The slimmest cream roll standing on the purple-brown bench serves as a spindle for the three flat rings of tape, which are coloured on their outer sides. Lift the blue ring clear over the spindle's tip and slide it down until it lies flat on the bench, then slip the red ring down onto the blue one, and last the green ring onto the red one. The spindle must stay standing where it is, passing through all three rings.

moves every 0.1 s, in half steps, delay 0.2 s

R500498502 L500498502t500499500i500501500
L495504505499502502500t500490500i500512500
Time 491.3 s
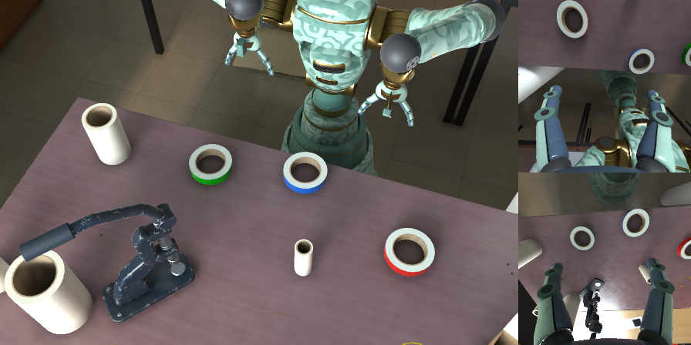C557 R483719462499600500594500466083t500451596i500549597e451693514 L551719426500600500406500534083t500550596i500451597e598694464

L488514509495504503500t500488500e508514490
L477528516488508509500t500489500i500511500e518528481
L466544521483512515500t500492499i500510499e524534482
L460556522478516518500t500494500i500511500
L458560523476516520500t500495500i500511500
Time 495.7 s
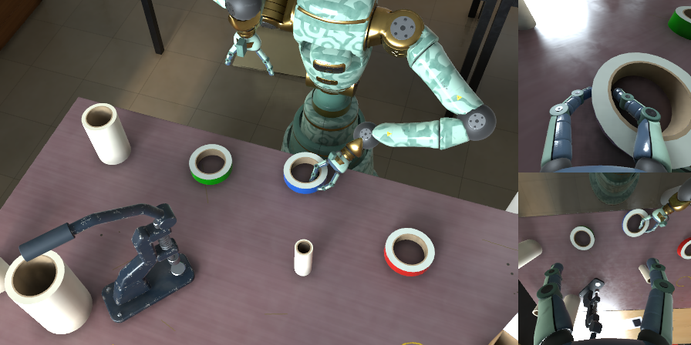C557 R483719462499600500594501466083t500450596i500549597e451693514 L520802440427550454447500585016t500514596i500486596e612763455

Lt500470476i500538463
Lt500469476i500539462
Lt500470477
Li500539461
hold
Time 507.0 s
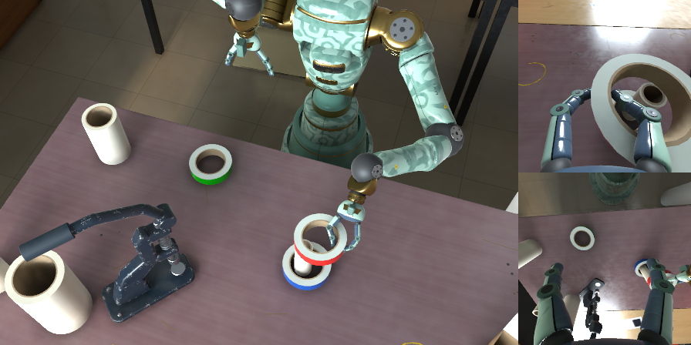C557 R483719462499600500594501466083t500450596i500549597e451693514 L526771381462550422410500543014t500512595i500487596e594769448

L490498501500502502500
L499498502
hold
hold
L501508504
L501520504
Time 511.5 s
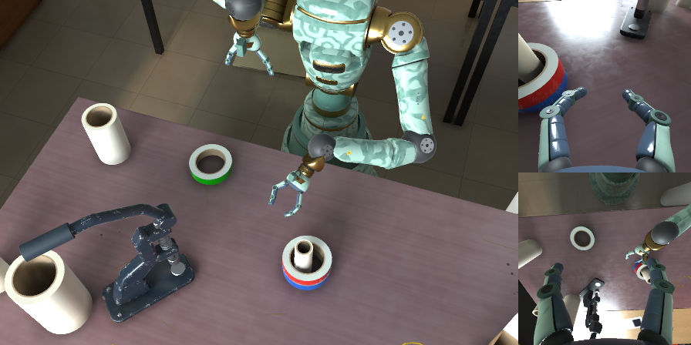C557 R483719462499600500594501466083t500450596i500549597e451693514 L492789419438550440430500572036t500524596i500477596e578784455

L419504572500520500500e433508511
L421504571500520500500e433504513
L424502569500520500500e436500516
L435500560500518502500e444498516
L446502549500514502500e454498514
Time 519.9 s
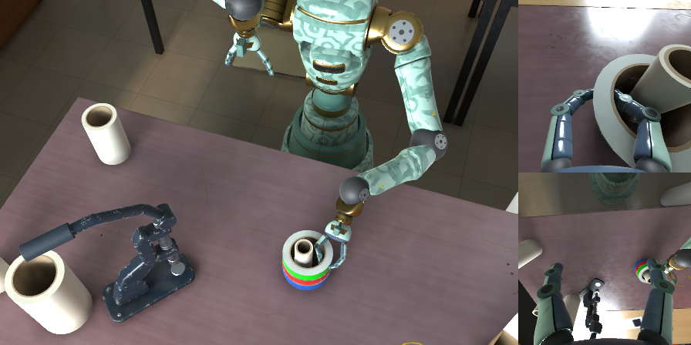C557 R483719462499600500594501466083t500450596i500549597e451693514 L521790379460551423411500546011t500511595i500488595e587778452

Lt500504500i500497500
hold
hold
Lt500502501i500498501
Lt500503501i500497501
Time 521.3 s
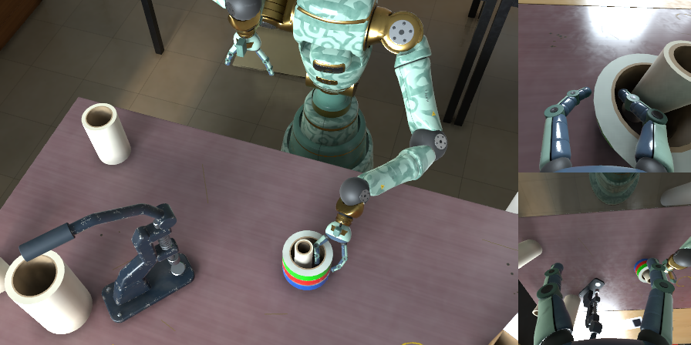C557 R483719462499600500594501466083t500450596i500549597e451693514 L522790379460551424411500546027t500519596i500481597e588778451

L510454508t500506500i500493500
L520440514t500508500i500492500
L532430519e531470490
L537422524
L539422525i500498500
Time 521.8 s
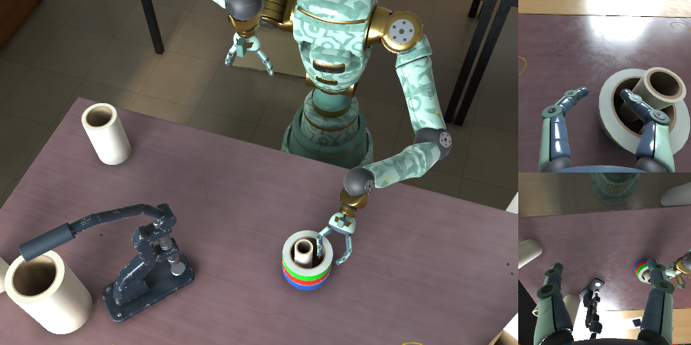C557 R483719462499600500594500466083t500450596i500549597e451693514 L525778381460550423411500546038t500525596i500476597e592773450

L534432522
L527446518
L517462512
L510476508
L503488505
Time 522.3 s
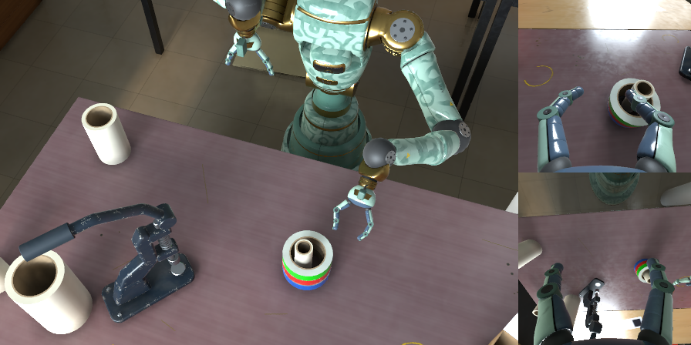C557 R483719462499600500594501466083t500450596i500549597e451693514 L533761386460550423411500546043t500527596i500473597e599767449

hold
hold
hold
hold
hold
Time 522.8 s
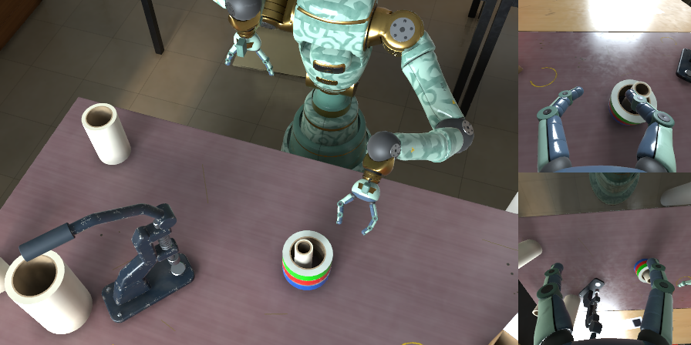C557 R483719462499600500594501466083t500450596i500549597e451693514 L534759387460551423411500546043t500527596i500473597e599766449

hold
hold
hold
hold
hold
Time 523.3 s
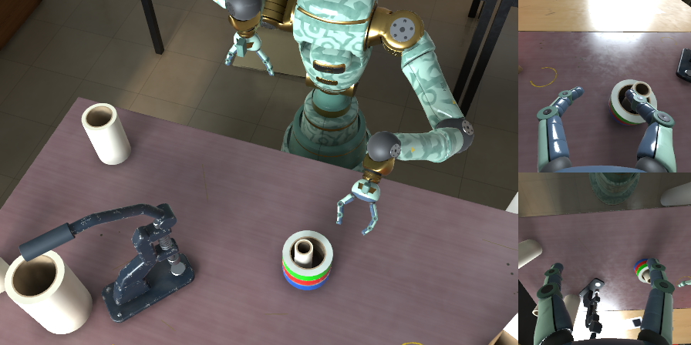C557 R483719462499600500594501466083t500450596i500549597e451693514 L534759387460551423411500546043t500527596i500473597e599766449

done
